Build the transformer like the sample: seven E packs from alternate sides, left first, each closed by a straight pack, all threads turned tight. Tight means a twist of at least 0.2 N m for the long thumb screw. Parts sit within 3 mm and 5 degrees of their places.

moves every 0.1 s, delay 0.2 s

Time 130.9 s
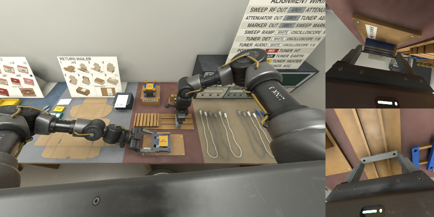C554 R530663344500600500501500600095e578557337 L489655304582557500500500600095e378584300 E496554

R500484496 L504501500500500500510
R498481480 L501501500500500500508
R496482464
R495486452e495492501 L500500499
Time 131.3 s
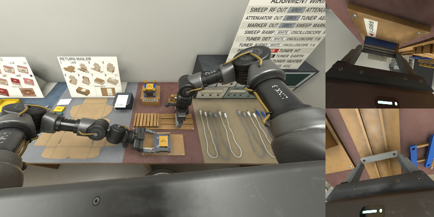C554 R529658341500600500501500600095e580554337 L492655304582557500500500600104e380584301 E496554

R494489447e488493502 L499499499
R493490446 L492499500
R493491449 L486499500
R490495456 L489499500
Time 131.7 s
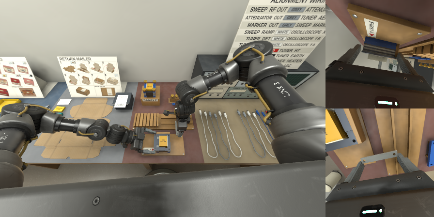C554 R527652320500600501501499600095e575551338 L490655304582557500500500600103e379584300 E496554

R487500465 L496499499500501500475
R487503478 L500500500
R489504488
R493503494
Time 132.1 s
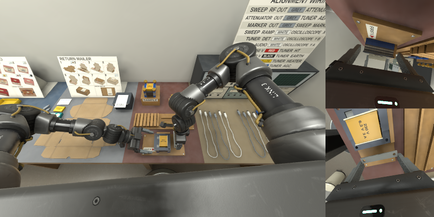C554 R522652305500600500501500600095e564554338 L488655304582557499501500600088e377582299 E496554

R497501498 L501500500
R499500499 L506499499
L510499499
L510500500
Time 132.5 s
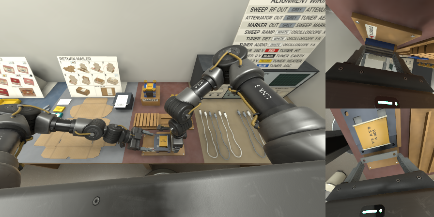C554 R520652303500600500501500600095e561555338 L489655304582557499501500600078e377583300 E496554

L507500501
L504500500
L503500499
hold
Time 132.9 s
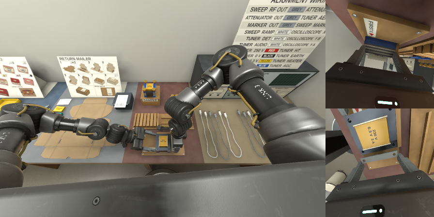C554 R520652303500600500501500600095e561555338 L492655304582557499501500600078e380584301 E496554

hold
L498500500
L496500500
hold
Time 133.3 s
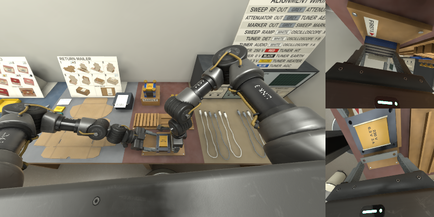C554 R520652303500600500501500600095e561555338 L492655304582557499501500600078e380584301 E496554

hold
L500500500
hold
R499500500 L499499500499499500500
R494502500500501500500 L492493500496497503500
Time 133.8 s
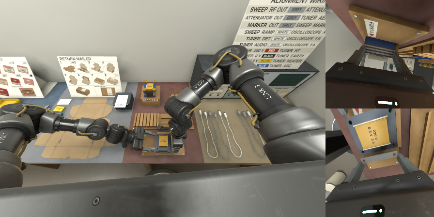C554 R520652303500600500501500600095e561555338 L491655304582557499501500600078e379584301 E496554

R489503500 L483485500491493506532
R490503501 L473478502480483509500e485466500
R494502501 L467475503470474512500
R498502501 L469477505464468513500
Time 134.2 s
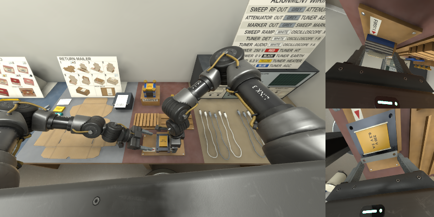C554 R517654303500600500502500600095e558556337 L484649304577563500487515598078e375576300 E496554

R500502501500501500510 L473482506462463512500
R500501500500501500508 L478488507464461511500
L480491509465459511500e502472507
L483494509467458511500e506474510
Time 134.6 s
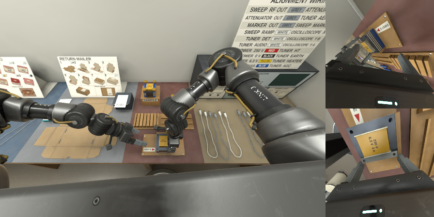C554 R516654304500600500502500600100e558557337 L472642307565576501439552560110e371561301 E496554

R502501501 L485495509468456511500e510476511
R506505500500499500500 L488497509471455511500e513479513
R509509500500498500500e504504499 L489498510473454512500e516480515
R508511500e506508500 L490499510474453512500e519481517
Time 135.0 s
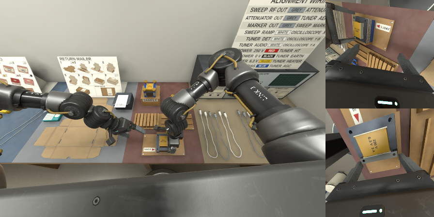C554 R517655304500600500502500600103e559557337 L466639311552585501415551485110e374551305 E496554

R503508501501499500460 L491499511477452512500e521481516
R501505499500500500460 L491501510480452512500e524485516
R500501499500500500462 L492500511482452512500e523486515
L493500509486457511500e521489513
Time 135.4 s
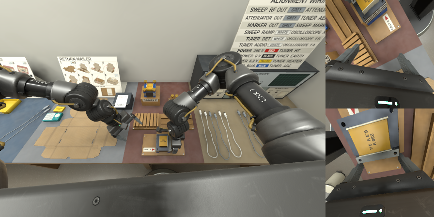C554 R519659304500600500500500600083e560560337 L462639315536593501444522420110e383544311 E496554

L495500507489463509500e519490511
L496500506493473507500
L498500504496483504500
R496500500 L499500501498492502500
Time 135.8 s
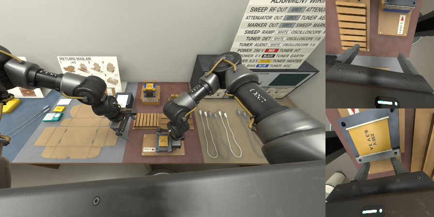C554 R519659304500600500500500600060e560560337 L459639319522597500492502400110e391540316 E496554

R492500500
R492500500
R495500500
L500500500
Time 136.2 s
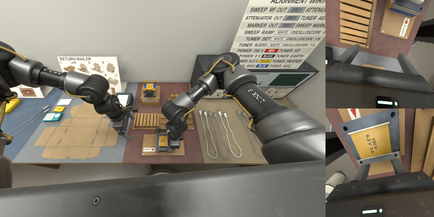C554 R516659304500600500500500600060e558561337 L459639319521598500500500400110e392539316 E496554

hold
R502500500
R504500500
hold
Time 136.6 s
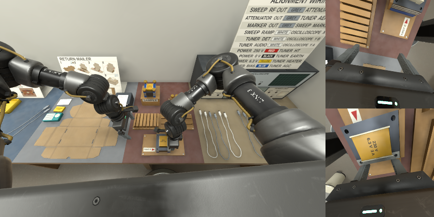C554 R516659304500600500500500600060e558561337 L459639319521598500499500400110e392540316 E496554

hold
hold
hold
R503491500500500501500
R506482503500499502540
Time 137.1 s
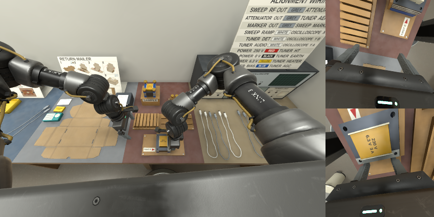C554 R517659304500600500500500600060e558561337 L459639319521598500499500400110e392540316 E496554

R510475514500491503540
R514475527501481503540
R517486540501470501540e538478500
R516498551501462499535e531486498 Le500501500
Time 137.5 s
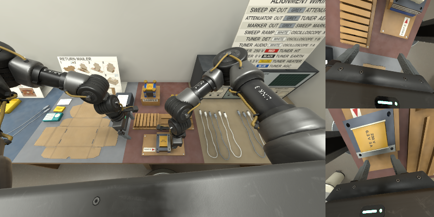C554 R520651308497600500492499600068e569552338 L459639319521598500499500400110e392540316 E496554

R515505556501459498500e523490498
R514506556501458497500
R514506555501457497500
R515505554501458498500
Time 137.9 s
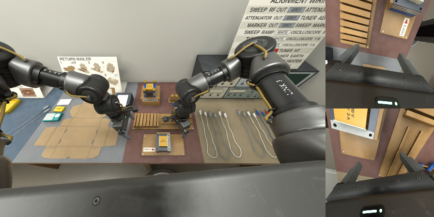C554 R527651329498600500441499581110e579547337 L459640319521598500499500400110e391540316 E496554

R515505555501458498500
R515505553500460498500
R512504545500465498500e492504501
R509503537500471498500
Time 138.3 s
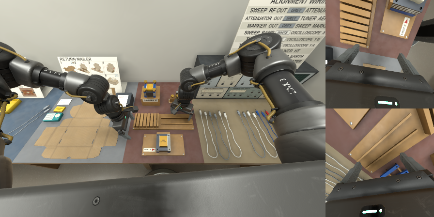C554 R533653352502600500405502532110e578546337 L459640319521598500499500400110e391540316 E496554

R506503525500479499500e495508501
R504501516500487499500e497507501
R503501507500494500500e500504500
R501500502501498500500e501501500
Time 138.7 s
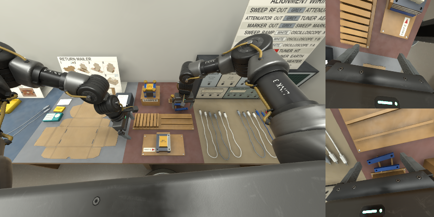C554 R537654366504600500400504495110e575548338 L459639319521598500499500400110e392540316 E496554

hold
hold
R499510500500499502496
R499519501499497503500
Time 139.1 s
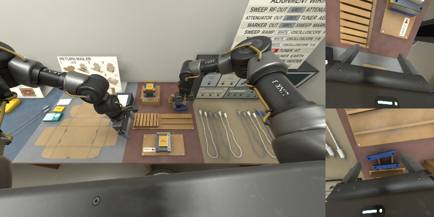C554 R537654368504600501400504492110e575548338 L459639319521598500499500400110e391540316 E496554

R500521501499497503500
R500517501
R500510500
R500504500501500500478
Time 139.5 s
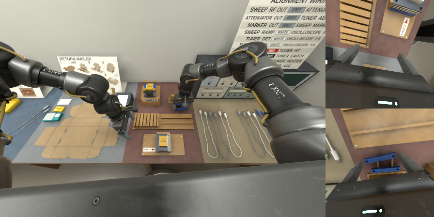C554 R537661368500600500401500488106e576554337 L459639319521598500499500400110e391540316 E496554

R500500500
hold
hold
R500499500
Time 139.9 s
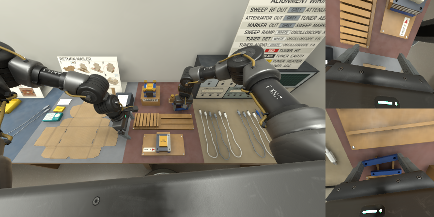C554 R537663368500600501401500488095e576555337 L459639319521598500499500400110e392540316 E496554

R500494500
R499487499
R495480493500505500500
R490475485499511500500
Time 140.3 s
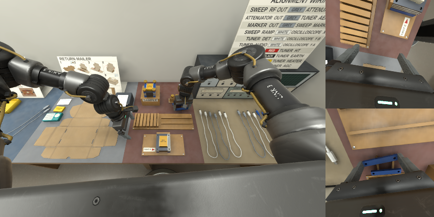C554 R537660368500600501401500488095e576553337 L459639319521598500499500400110e392540316 E496554

R482472472499521500500
R474472461500529500500
R470475455500533500500e496490501
R469480452499535500500e488494501 Le499500500
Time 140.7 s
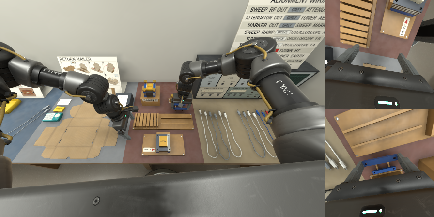C554 R530649357500600501401500517095e578548337 L459639319521598500499500400110e391540316 E496554

R468489451499536500500e481502502
R467497450499537500500e475510502
R466500449499538500500e468512502
R466500449500539500500e459501500
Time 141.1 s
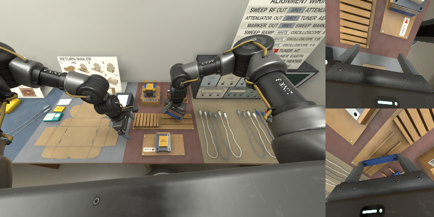C554 R516644337500600501423500564095e571548338 L459639319521598500499500400110e391540316 E496554

R466499449500539500500e454498498
R467500450499537500500e452498494 Le499500500
R471502456499533501500e455497492 Le500499500
R476504464500528500500
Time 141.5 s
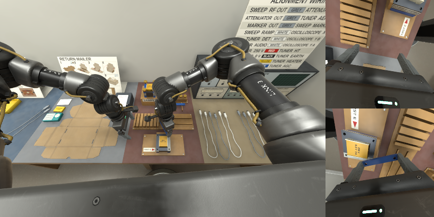C554 R502644316500600501468500595095e552549337 L459639319521598500499500400110e392540316 E496554

R484506475500520500500
R490507484499512500500
R496505492499506501500
R499502498
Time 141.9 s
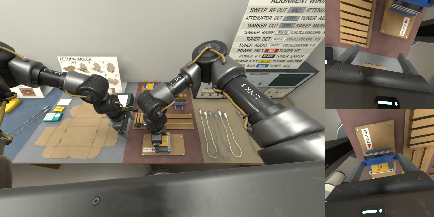C554 R494646304500600500498500600095e540551334 L459639319521598500499500400110e392540316 E496554

R500500500500501500500
R500500500
hold
hold
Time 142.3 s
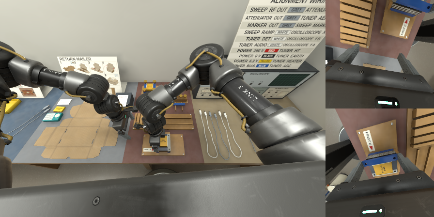C554 R494647303500600500501500600095e539552334 L459639319521598500499500400110e392540316 E496554

R502505501
R503510501
R504511501
R503508501
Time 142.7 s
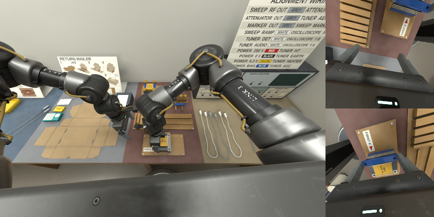C554 R494649303500600500501500600095e540554334 L459639319521598500499500400110e392540316 E496554

R502505501
R501503500
R501502500
R501501500500500500511
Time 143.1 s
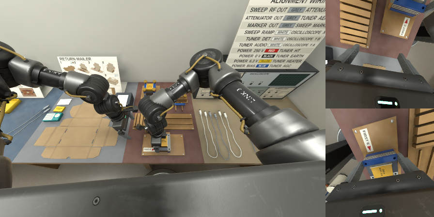C554 R495652304500600500501500600095e540556334 L459639319521598500499500400110e392540316 E496554

hold
hold
hold
hold
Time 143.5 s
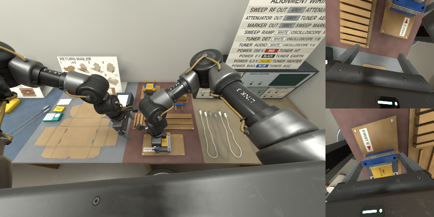C554 R496652304500600500501500600106e541556334 L459639319521598500499500400110e392540316 E496554

hold
R500491500500499500500
R502481505500497500504
R510479520500488500500
R519483536500478501500e534475508
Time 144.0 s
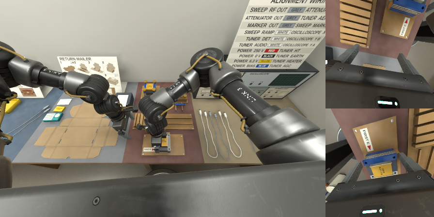C554 R496648305500600500499500600110e541553334 L459639319521598500499500400110e392540316 E496554

R525490548500471501500
R527495553500467501500
R527498554500466502500
R527499554501466502500
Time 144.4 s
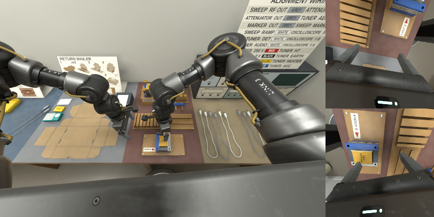C554 R505644323499600500461500592110e557545337 L459639319521598500499500400110e391539316 E496554

R527499553501467501500
R527500553502466501500e521489499
R527503554502466502500e517492499
R527507553502467501500e510496499
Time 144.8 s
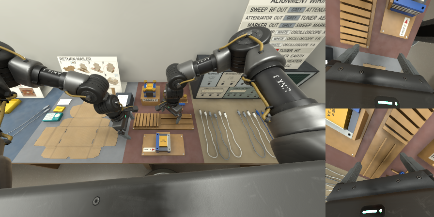C554 R517643346497600499422498563110e570541338 L459639319521598500499500400110e392539316 E496554

R526513551502468501500e506508500
R524518548502470501500e502521501
R521519541501475501500e501524503
R517517533501479501500e496522501
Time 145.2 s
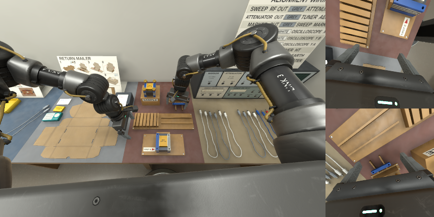C554 R528648368495600499402495521110e573543338 L459639319521598500499500400110e392539316 E496554

R512512523501484501500e496517501
R506507514501490500500e497514500
R503503506e499509501
R501502501501499500500e501503501
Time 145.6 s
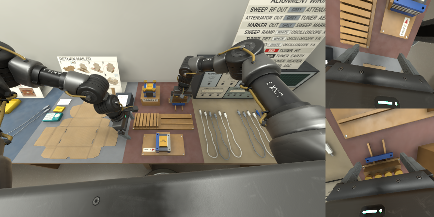C554 R534653379494600499400494497110e571551338 L459639319521598500499500400110e392539316 E496554

hold
hold
hold
hold
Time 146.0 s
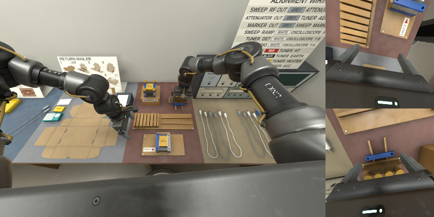C554 R534654379494600499400494496110e572552338 L459639319521598500499500400110e392539316 E496554

R499500500
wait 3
R499509500500502497496
R499518501501504495500
R499521501501504496500
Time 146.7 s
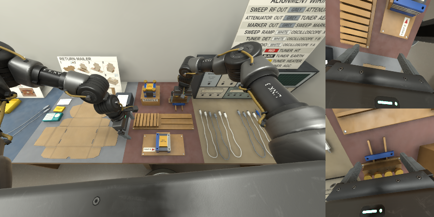C554 R534654379494600500400494496110e570553338 L459639319521598500499500400110e392539316 E496554

R500517501
R500510500500501499500
R501504499500500499478
hold
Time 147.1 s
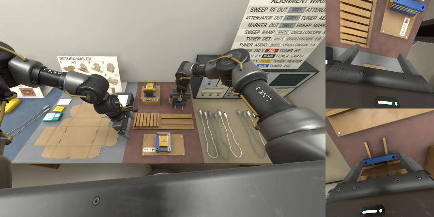C554 R534662379499600500400499501106e566559337 L459639319521598500499500400110e392539316 E496554

hold
hold
R500499500
R500494500
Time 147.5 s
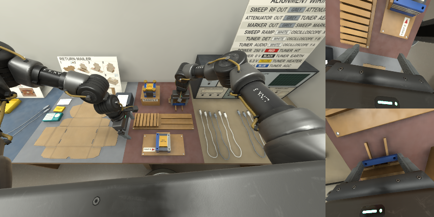C554 R534663379500600500400500501095e565559337 L459639319521598500499500400110e392539316 E496554

R499487499500501500500
R497480492500505500500
R495476482500510500500
R493475467500519500500
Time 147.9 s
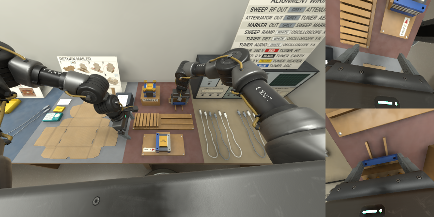C554 R533658378500600500400500504095e567556338 L459639319521598500499500400110e392539316 E496554

R489476453499527500500
R486479446499532500500
R485483444499533500500
R484490442499534500500
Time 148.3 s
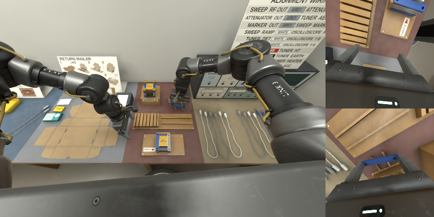C554 R528648361500600501408500538095e577550337 L459639319521598500499500400110e391539316 E496554

R485497441499534500500e497504501
R485501442499534500500e488500501 Le500501500
R484501441499535500500e480497502
R484501441499534500500e472497502
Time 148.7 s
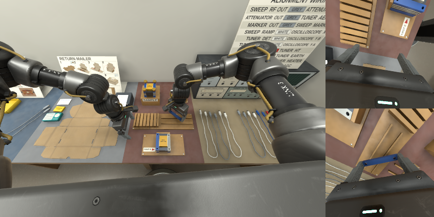C554 R522645336500600501438499578095e577551337 L459639319521598500499500400110e391539316 E496554

R485502442499533500500e468503501
R487502449499530500500e467502500
R489502459499525500500e466496499
R492501470500518500500e472496499
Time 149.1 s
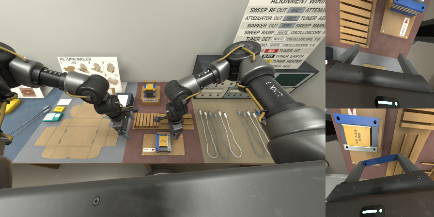C554 R516646313500600501480499598095e564551338 L459639319521598500499500400110e392540316 E496554

R496501479500512500500e482500499
R498501488499507500500
R499500496
R499500500500501500500
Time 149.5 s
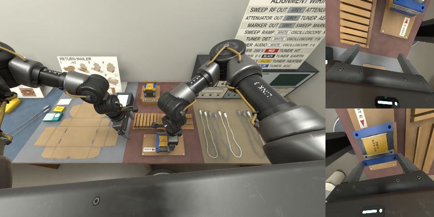C554 R514647304500600500500500600095e556551337 L459639319521598500499500400110e392540316 E496554

hold
hold
hold
R499505500
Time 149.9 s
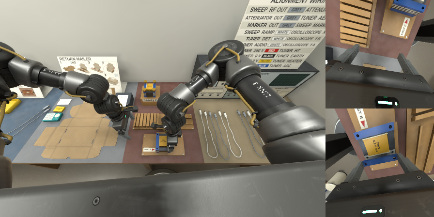C554 R513647303500600500501500600095e555551337 L459639319521598500499500400110e392540316 E496554

R498510500
R497510500
R497508500
R498505500
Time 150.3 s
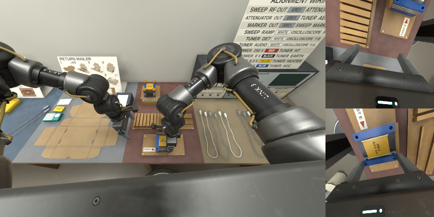C554 R512650303500600500501500600095e554554337 L459639319521598500499500400110e391540316 E496554

R499503500
hold
R499501500500500500511
hold
